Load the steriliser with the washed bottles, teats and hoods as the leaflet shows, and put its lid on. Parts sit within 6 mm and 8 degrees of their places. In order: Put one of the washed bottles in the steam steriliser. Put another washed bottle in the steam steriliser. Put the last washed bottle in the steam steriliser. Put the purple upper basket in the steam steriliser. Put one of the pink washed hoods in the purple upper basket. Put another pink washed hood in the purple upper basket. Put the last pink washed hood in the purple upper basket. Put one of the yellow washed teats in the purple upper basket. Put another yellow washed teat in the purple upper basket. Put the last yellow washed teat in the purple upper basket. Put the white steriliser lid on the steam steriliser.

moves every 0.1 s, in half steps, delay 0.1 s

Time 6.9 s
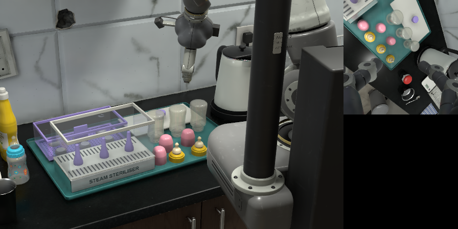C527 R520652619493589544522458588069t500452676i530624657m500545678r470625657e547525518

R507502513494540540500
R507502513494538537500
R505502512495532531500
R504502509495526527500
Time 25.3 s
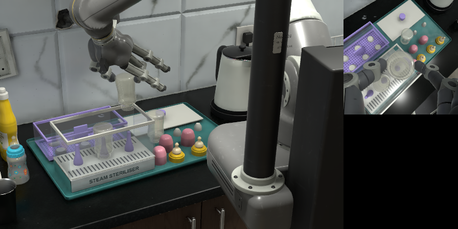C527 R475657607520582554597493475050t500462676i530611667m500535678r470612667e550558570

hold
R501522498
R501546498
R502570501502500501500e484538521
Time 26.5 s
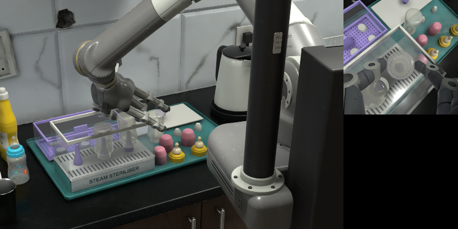C527 R475687607520581555596494474050t500462676i530611667m500535678r470612667e543575578

R500516500
R498510499
hold
R501500498
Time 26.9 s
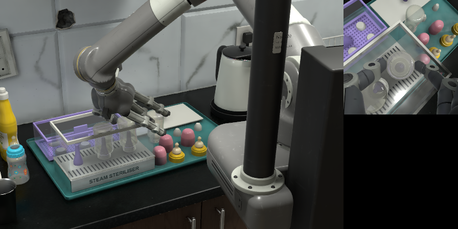C527 R475690607520581555596494474050t500462676i530611667m500535678r470612667e542577578

hold
Rm500496500r500499501
Rt500501500m500499500r500499500
R500498500t500499500m500501500r500500499
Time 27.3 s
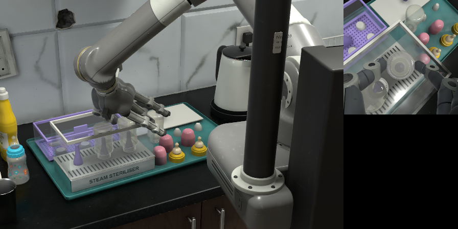C527 R475690607520581555596494474051t500462676i530611667m500536678r470611667e542577578

R500496500t500497500m500502500r500501499
R500496500t500496500m500503500
Rt500497500
Rt500499500i500504497r500504498
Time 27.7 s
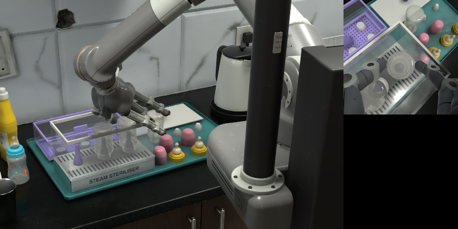C527 R475690607520581555596494474056t500459676i530611667m500538678r470612666e542577578

Ri500509494r500508494
Ri500510492r500509493
R500496500i500508493r500507494
R500478500i500505495r500505496
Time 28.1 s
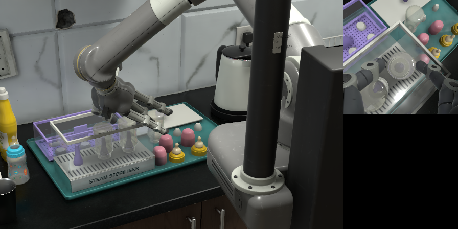C527 R475690607520581555596494474057t500458676i530620661m500539678r470620661e542577578

R500456500500498500500e517474493
R502440501499490502500i500502498r500501499e534466496
R505436503496482503500e552460496
R510436507495472502500r500501499e567462497
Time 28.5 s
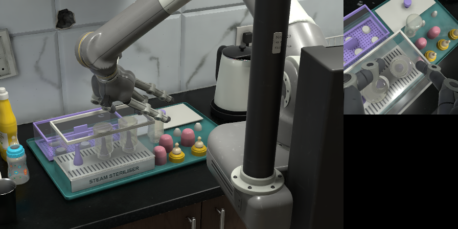C527 R475679607516582556598495480057t500458676i530624657m500539678r470624658e546572577

R512440511495466502500e580472502
R514450516494466503500e587484508
R515460524492466502500t500496500m500504499e586496509
R518472530493464501500t500494500m500506499e586510512
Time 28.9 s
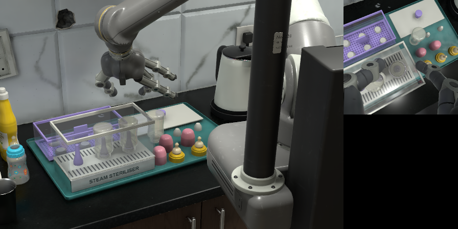C527 R477667610501584554600496505058t500458676i530624657m500539678r470625657e562565577

R522484532495464502500m500505500e588522513
R523494537495464502500e587534515
R526502541493464501500e583544515
R527512546493466501500e580554516
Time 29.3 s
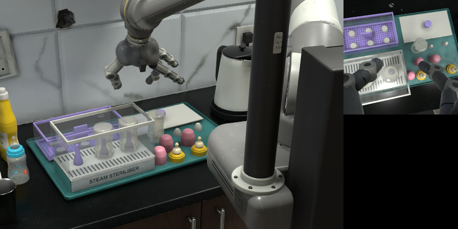C527 R481664616488586549596496529068t500453676i530624657m500545678r470625657e581569580

R528522549495466502500
R530528550496464500500
R531534553494464499500
R531540553494464499500e552580509
